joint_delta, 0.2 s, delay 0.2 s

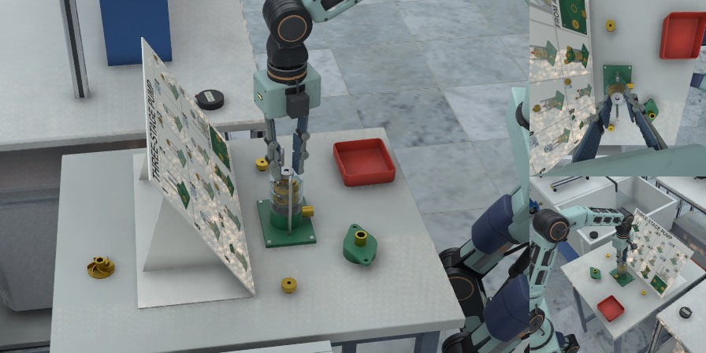R joints -31 31 -13 88 8 62 78, 524 203 135, -1 0 -100, -88 -48 1, 30. Torso joints 367. Base. Camera 462 1404 1059, 7 -78 -62, -100 -8 0

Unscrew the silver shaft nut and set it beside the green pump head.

R500499499503501497505484
